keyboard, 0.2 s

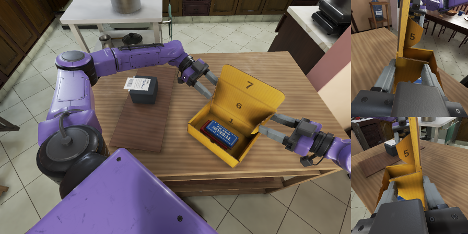R 298 443 273, -68 31 67, 68 -8 73, 54. L 142 443 418, 71 31 -63, -68 8 -73, 54. Base. Head 40 56. Camera 1452, 0 83 56, 100 0 0

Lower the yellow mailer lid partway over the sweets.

R> a13 f8 s13 i6 l6 x1 L> a13 f8 s14 i6 l6 x1
